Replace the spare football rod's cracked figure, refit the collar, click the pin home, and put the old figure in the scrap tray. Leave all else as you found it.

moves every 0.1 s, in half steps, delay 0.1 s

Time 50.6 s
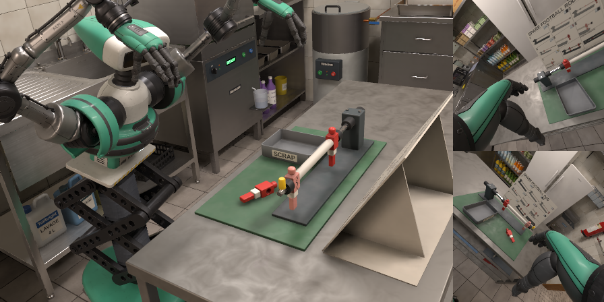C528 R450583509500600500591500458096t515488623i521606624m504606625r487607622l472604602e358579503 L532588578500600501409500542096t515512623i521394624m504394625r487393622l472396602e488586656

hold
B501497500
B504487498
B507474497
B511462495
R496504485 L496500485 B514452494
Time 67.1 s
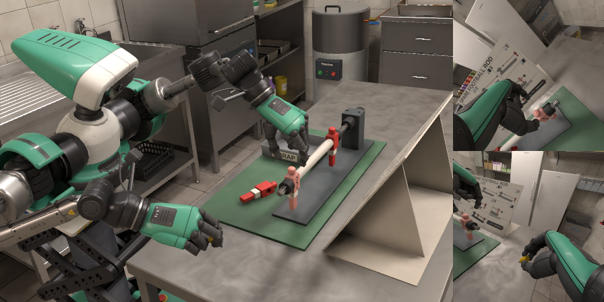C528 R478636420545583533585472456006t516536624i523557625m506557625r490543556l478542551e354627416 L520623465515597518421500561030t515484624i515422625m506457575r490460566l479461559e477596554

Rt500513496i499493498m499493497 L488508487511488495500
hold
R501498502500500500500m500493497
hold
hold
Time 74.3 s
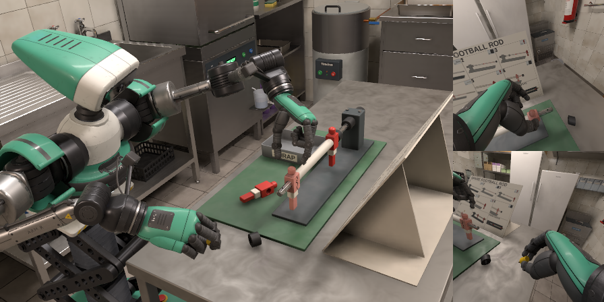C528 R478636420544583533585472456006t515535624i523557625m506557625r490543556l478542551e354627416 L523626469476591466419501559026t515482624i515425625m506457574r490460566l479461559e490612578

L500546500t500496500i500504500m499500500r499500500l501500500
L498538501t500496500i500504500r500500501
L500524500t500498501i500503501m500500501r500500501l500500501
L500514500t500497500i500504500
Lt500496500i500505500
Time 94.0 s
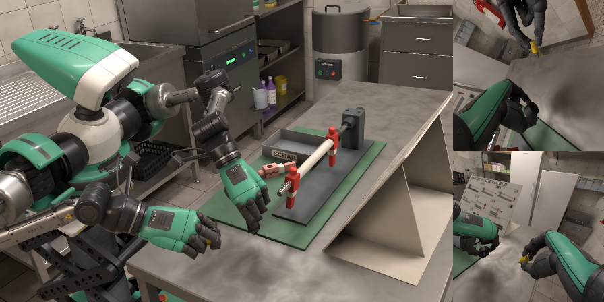C528 R478636420544584533585472456006t516535624i524557625m506557625r490543556l478542551e354627416 L498649449525596508469500595013t515474624i515437625m507456567r490460559l479461553e482608553

hold
Lm500500497l500499498
L501500502
Lm500499498r500499499l500499499
hold
hold
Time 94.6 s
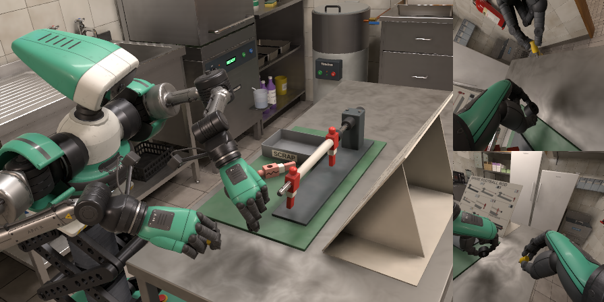C528 R478636420544583533585472456006t516535624i524557625m506557625r490543556l478542551e354627416 L498649449525596508469500595013t515474624i515437625m507455563r490459556l478459551e482608553

L508486500500486500500r499498499l500499500
L517474501500472500500
L521466500500464500500e477476474
L523468501500464500500e475474474
L523468499500464500500e472478469
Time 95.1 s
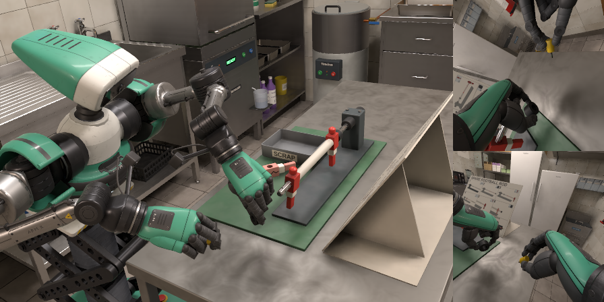C528 R478636420544584533585472456006t516535624i524557625m506557625r490543556l478542551e354627416 L503643449522597514446499584013t515474624i515437625m507455563r490457556l478458551e478605549

L523468501500462500500e475492466
L522470504501462497500e476502463
L523478507501464497500
L527484513502464499500
L529488518500466500500
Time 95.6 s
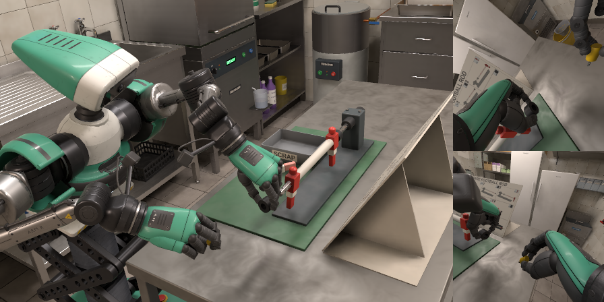C528 R478636420544584533585472456006t516535624i524557625m506557625r490543556l478542551e354627416 L509637451516596521422499562013t515474624i515437625m507455563r490457556l478458551e471604541

L519494515500478500500
hold
hold
hold
L506498505501500497500
L511498509
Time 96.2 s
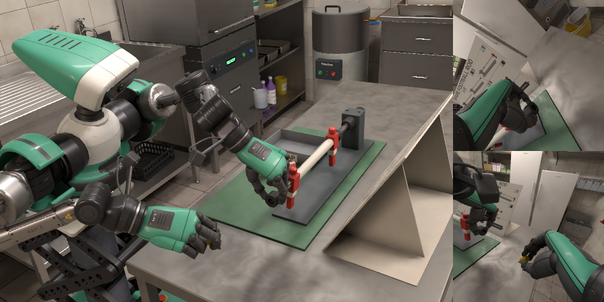C528 R478636420544583533585472456006t516535624i524557625m506557625r490543556l478542551e354627416 L512636453516596523418500557013t515474624i515437625m507455563r490457556l478458551e470604539

L514498512
L510500514
L509500514
L508500512
L504498507
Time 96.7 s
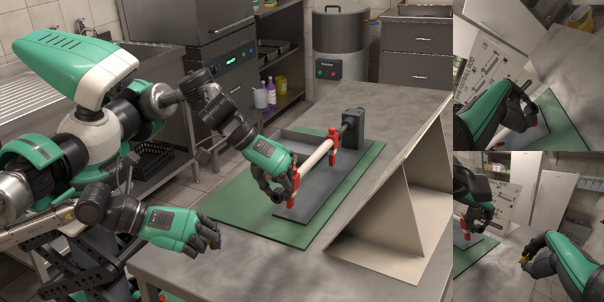C528 R478636420544583533585472456006t516535624i524557625m506557625r490543556l478542551e354627416 L514637456516596523418500557013t515474624i515437625m507455563r490457556l478458551e473604542

L501498504
hold
hold
L508500512
L516500524
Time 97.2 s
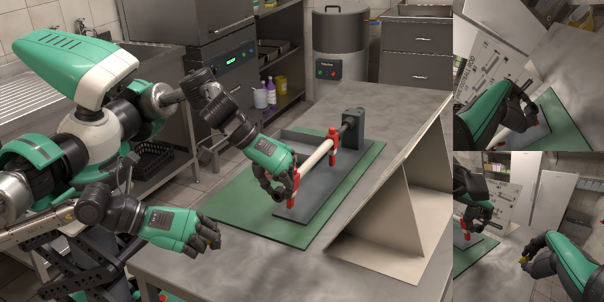C528 R478636420544583533585472456006t516535624i524557625m506557625r490543556l478542551e354627416 L516637458516596523418500557013t515474624i515437625m507455563r490457556l478458551e474603544

L523498533
L520498531
L516498524
L512500517t501491498i501509497
Lt500497499i500503499
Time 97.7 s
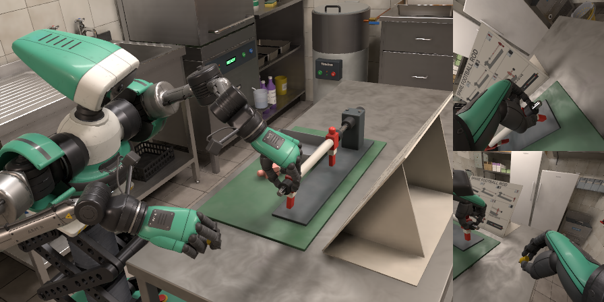C528 R478636420544583533585472456006t516535624i524557625m506557625r490543556l478542551e354627416 L520637464516596523418500557013t516475624i515437625m507455563r490457556l478458551e478603550

Lt500501500i500499500
Lt500501500i500499500
Lt500502500i500498500
Lt500502500i500498500
Lt500505500i500493500m500500502r500501501l500501501
Lt500508500i500489500m500501506r500501502l500500503
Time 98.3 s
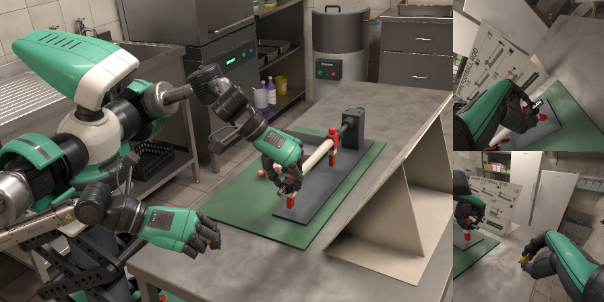C528 R478636420544584533585472456006t516535624i524557625m506557625r490543556l478542551e354627416 L520637464516596523418500557018t515478624i515433625m507455563r490457556l478458551e478604550

Lt500506500m500502507r500502506l500501504
Lt500503500m500501507r500501504l501502506
Lm500500505r501503504
Lm500500504r500502503l501500502
L501474502498502501500r500501503l500500502
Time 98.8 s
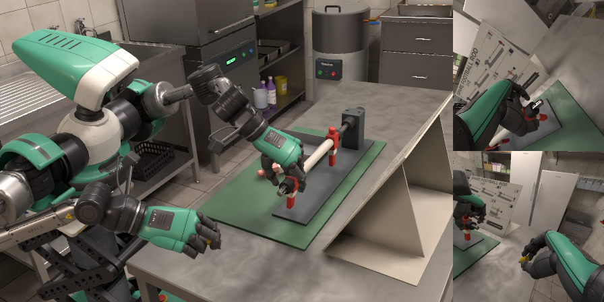C528 R478636420544583533585472456006t516535624i524557625m506557625r490543556l478542551e354627416 L520637464516596523418500557029t515484624i515423625m507457572r490461562l478460558e478604550

L503430503496504501500l500500501e485470498
L510406512491510505500
L517416522486518509500r500499501l501501501
R516492518495500506500 L527450534480526510500
R548476548486500517500 L534478536476528511500r500499501
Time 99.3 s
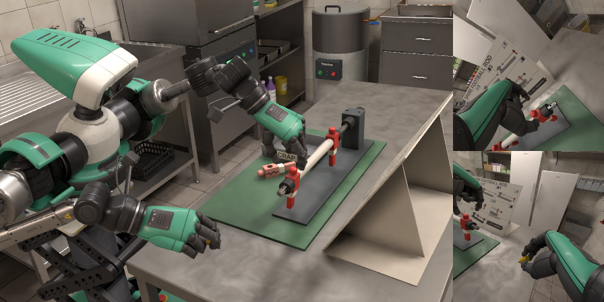C528 R478636420544584533585472456006t516535624i524557625m506557625r490543556l478542551e355627416 L522620466513598514423501564029t515484624i515423625m507457574r490460565l479461559e479599556

R572460572480500525500t502513496 L538496536475530514500
R579456580477500528500t502514495i498493497m499492496e636456508 L538502536475530514500
R577456581477502528500t502516495i498492497m499491496e637442525 L534504536475530514500
R577456579477502528500t501518494i498491497 L531506534475528514500
R577456579477500528500 L533508534475528514500
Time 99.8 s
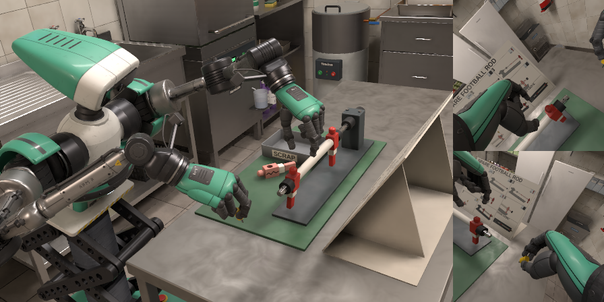C528 R497625439521596516590487459006t516536624i524557625m506556625r490543556l478542551e389616419 L532620474500599489444509582029t515484624i515423625m507457574r490460566l479461560e488607572

R579460580477500528500i498490496 L536512535475530514500
R574470578479500525500 L536514535475530514500
R565484574483500520500 L533516534475530514500
R550504560488500514500e564470572 L533516534477530513500
R537522545e541492544 L533518532477530513500
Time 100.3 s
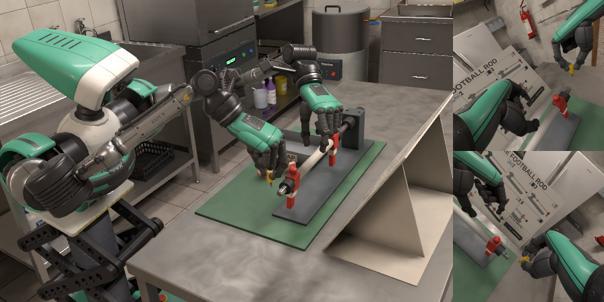C528 R514620456500600500592500461006t516536624i524557625m506556625r490543556l478542551e416603440 L541623482483594470465522591029t515484624i515423625m507457574r490460566l479461560e491618576

R521524527t500515495i499492497e523502520 L526516523482524510500
R508514512t500511496i499494497m500494497 L512508511489512505500
R501502502i499494498 L500500500
Rt500512496
hold
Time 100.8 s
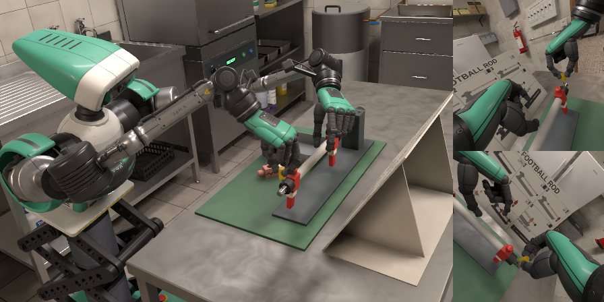C528 R517623460500600499592500461006t516535624i524557625m506556625r490543556l478542551e419604442 L544625485475590464474529592029t515484624i515423625m507457574r490460566l479461560e491620573

hold
hold
hold
hold
hold
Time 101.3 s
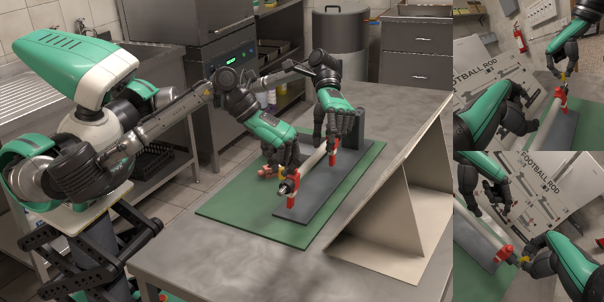C528 R517623460500600499592500461006t516535624i525557625m506556625r490543556l478542551e419604442 L544625485475590465474529592029t515484624i515423625m507457574r490460566l479461560e491620573

hold
hold
hold
hold
R498506501
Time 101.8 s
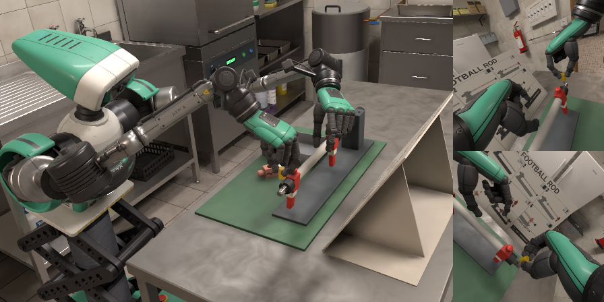C528 R517623460500600499592500461006t516535624i525557625m506556625r490543556l478542551e419604442 L544625485475590465474529592029t515484624i515423625m507457574r490460566l479461560e491620573

R500512500
R500514500
R500510500
R498510501
R498508501
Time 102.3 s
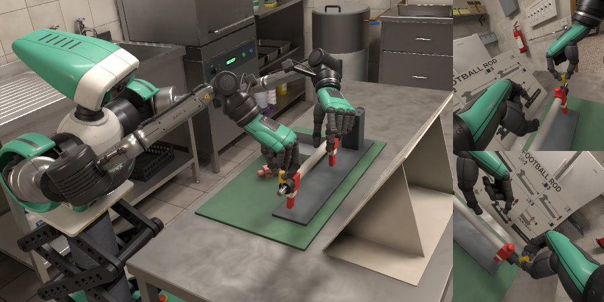C528 R517626460500600499592500461006t516535624i525557625m506556625r490543556l478542551e418605441 L544625485475590465474529592029t515484624i515423625m507457574r490460566l479461560e491620573

R500506500
hold
hold
Rt500514495i498493497
Rt500516495i498492497m500493497
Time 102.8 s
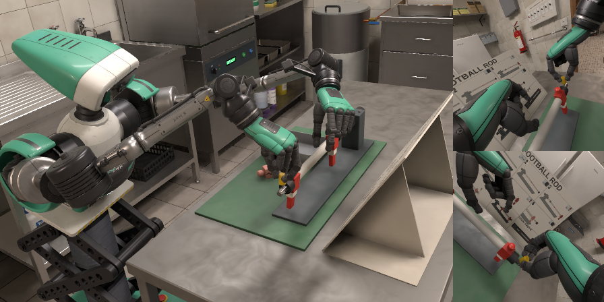C528 R517627460500600499592500461006t516535624i524557625m506556625r490543556l478542551e418606441 L544625485475590465474529592029t515484624i515423625m507457574r490460566l479461560e491620573

Rt500518493i498491496m500492496
hold
Rt501518494m499491496
hold
hold
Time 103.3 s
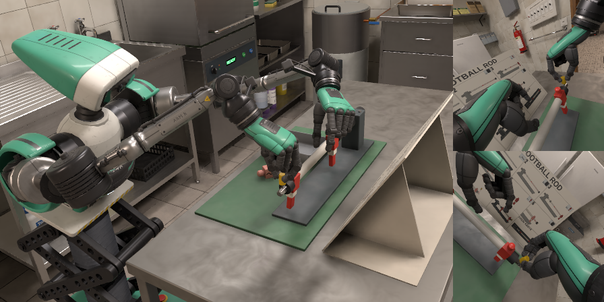C528 R517627460500600499592500461005t516536624i525556625m506556625r490543556l478542551e418606441 L544625485475590465474529592029t515484624i515423625m507457574r490460566l479461560e491620573

hold
hold
hold
R498506501
R498514501
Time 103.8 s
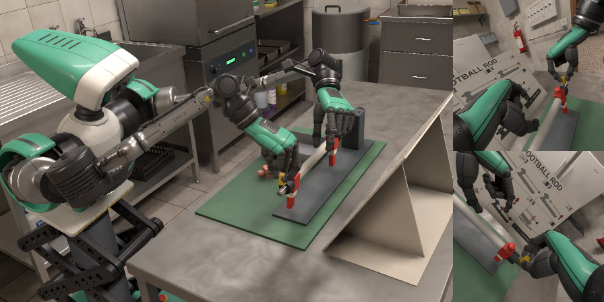C528 R517627460500600499592500461005t516536624i525556624m505556625r490543556l478542551e418606441 L544625485475590465474529592029t515484624i515423625m507457574r490460566l479461560e491620573

R500520500
R502522499
R500520500
R500524500
hold
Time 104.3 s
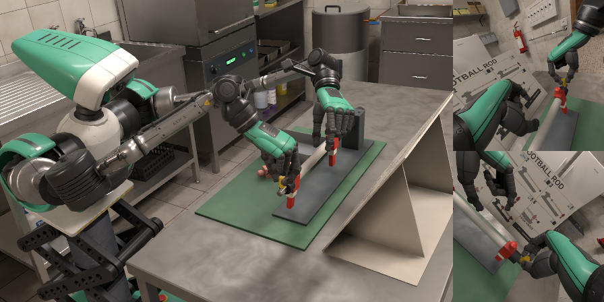C528 R517630460501600499592499461005t516536624i525556624m505556625r490543556l478542551e418607440 L543625485475590465474529592029t515484624i515423625m507457574r490460566l479461560e491620573

R501520497
hold
hold
R502514499 L502500499
hold
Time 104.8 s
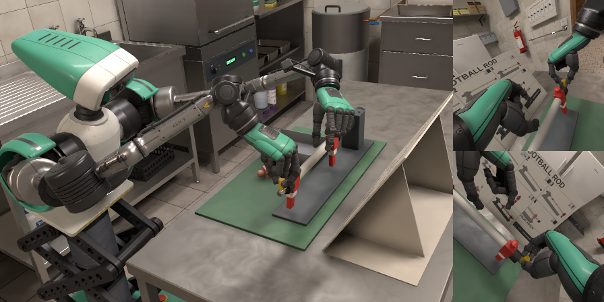C528 R517630460501600499592499461005t516536624i525556624m505556625r490543556l478542551e418608439 L543625485475590465474529592029t515484624i515423625m507457574r490460566l479461560e491620573

hold
R502508499
R502504499 L502500499
R501498497
R499494498
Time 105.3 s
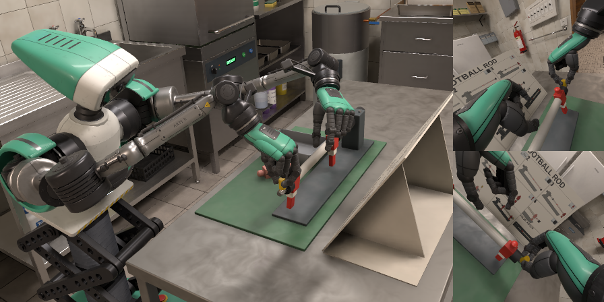C528 R517630460500600499592500461005t516536624i525556624m505556625r490543556l478542551e418607440 L544625485475590465474529592029t515484624i515423625m507457574r490460566l479461560e491620573

hold
Rt500515495i497493498m500493497
Rt500512496i498495498m500494497
R500496500t500514495i498493498
Rt500516494i498491497m500492496
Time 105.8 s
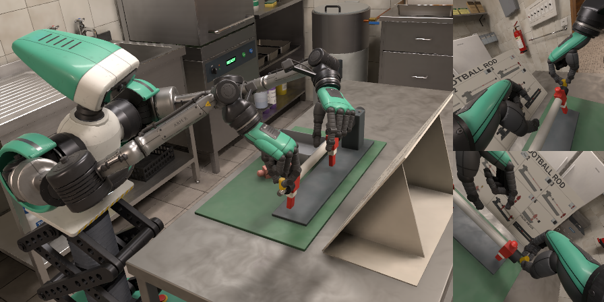C528 R517630460500600499592500461006t515536624i524557625m505556625r490543556l478542551e418607440 L544625485475590465474529592029t515484624i515423625m507457574r490460566l479461560e491620573

Rt500513496i498493498m500494497 L495500504502500499500
R500498500t500504499i499498499m500498499 L475500527510500493500t500495500i500505500l500500499e506504553
R500500500t500499500i500501500m500501500 L451500551519498488500t500499500i500501500l500500499e507506592
R498500501t500499500i500502500m500502500 L435504566522498485500l500499500e503506606
R498498501t500499500i500502500m500502500 L431510567522498485500l500500501
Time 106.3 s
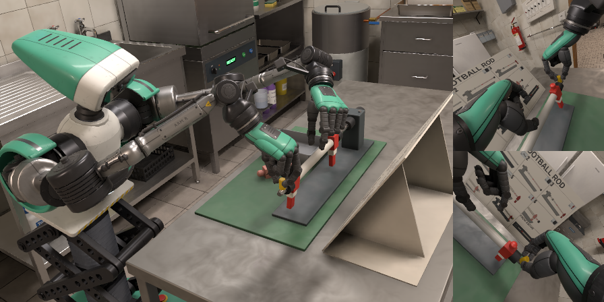C528 R517630460500600499592500461009t515534625i524558625m505557626r490543556l478542551e418607440 L538625492481594472474522594026t515482624i515425625m507457574r490460566l479461559e492621588

R498478501t500498500i500502500m500503500 L434520564522500485500
R497456499t500499500m500501500 L437530561523500487500
R486444488501500497500t500494500i500507500m500507500r500498502l500499502e489476499 L440544558523500487500
R468450472503500495500t500489500i500512500m500512500r500499504l501498503e466480477 L444554555521498487500
R442468449507500489500t500485500i500516500m501516500r500497504l501498505 L448562549519500488500
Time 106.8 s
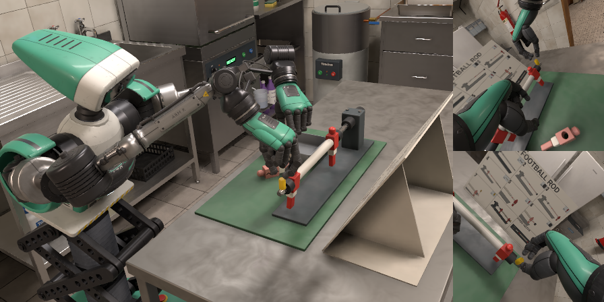C528 R514620457502600500592498461024t515527625i524566625m505566626r490542558l478541553e416603439 L521635510496600492475507597027t515483624i515424625m507457574r490460566l478461560e489623608

R422490430510500486500t500487500i500513500m501513500r500499505l500499504 L453566544518500490500
R410500419512500486500r500500504 L469544528511500495500
R408502420512500486500r500500504l500500502 L486518510506500498500
R409502421512500486500r500500502e387534441
R414502424510500486500r500500502l501500502
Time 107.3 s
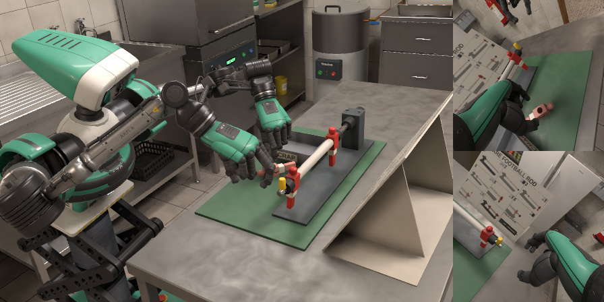C528 R493619439515598509591490460049t515515625i524579625m506579626r490540564l478539558e390612421 L515644517501600500475500597027t515483624i515424625m507457574r490460566l478461560e486625616

R440502449508498491500r500500502
R475502480
Rl500500501
hold
hold
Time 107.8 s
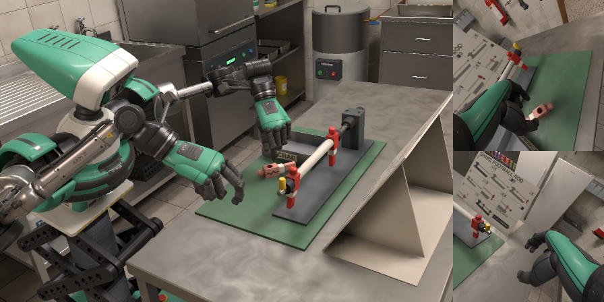C528 R486619433519597513591488460050t515514625i524579625m506579626r490540566l479539560e380615418 L515644517501600500475500597027t515483624i515424625m507457574r490460566l478461560e487625616

hold
R497498499
L500498500
R498498501
hold
hold
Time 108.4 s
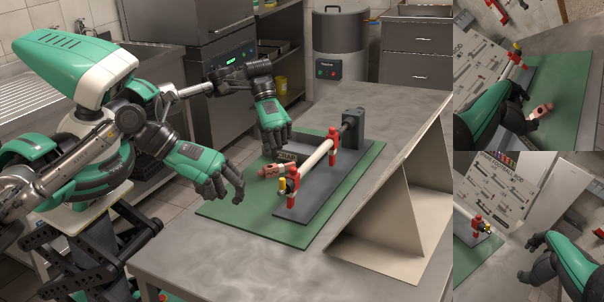C528 R486619433519597513591488460050t515514625i524579625m506579626r490540566l479539560e380615418 L515644517501600500475500597027t515483624i515424625m507457574r490460566l478461560e487625616

hold
L497518499500498500500t500496500i500504500
L496538499499496503500t500495500i500505500l500500499
L496550499499496503500t500498500i500501500
L498546501t500499500i500502500
L500538500t500493499i501508499m500500499r500500499l501500499
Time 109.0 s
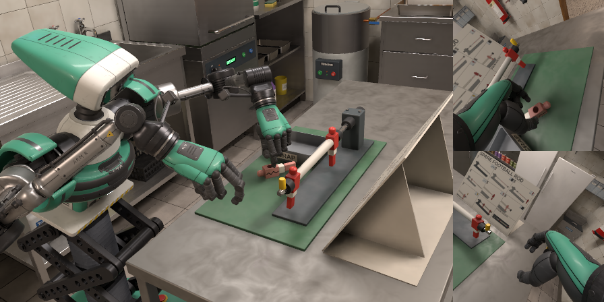C528 R486619433519597513591488460050t515514625i524579625m506579626r490540566l479539560e380615418 L514652517499600500473500596022t515480624i515427625m507457574r490460566l478461559e486628618

L500526500t500496500i500505500m500499500r500500501l501500500e497502505
L500514500t500497500i500504500r500500501
Lt499498501i499503501l500500501
L498500501t500497500i500504500
Lt500496500i500505500
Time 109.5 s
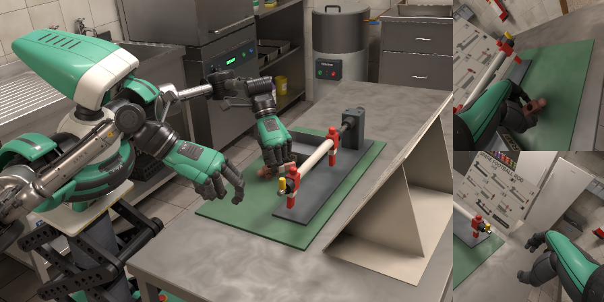C528 R486619433519597513591488460050t515514625i524579625m506579626r490540566l479539560e380615418 L514656517499600500473500596014t515474624i515434626m507456574r490460566l479461560e485629618

Lt500495500i501506500
L500496500t500499500i500501500
L500476500t501495499i501506498r500500499l500500499
L500454500t501489497i502512496m500500497r500500497l500500497
L498440501t501484495i502516494l501500497
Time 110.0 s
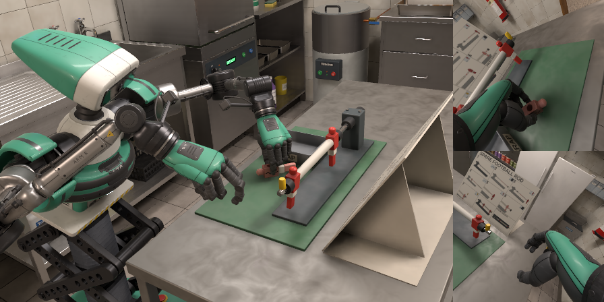C528 R486619433519597513591488460050t515514625i524579625m506579626r490540566l479539560e380615418 L515652517499600500473500596009t515472624i516439625m507456573r490460565l478461559e486627618

L497442499t501484495m500500497r500500497l501499497
L498462501t502483495i503517494m500500497r500500497l501499497
Lm500500497r500500497
Lm500500497r500500497l500500498
L500500500t501489497i501511497m500500497r500500497l500500498
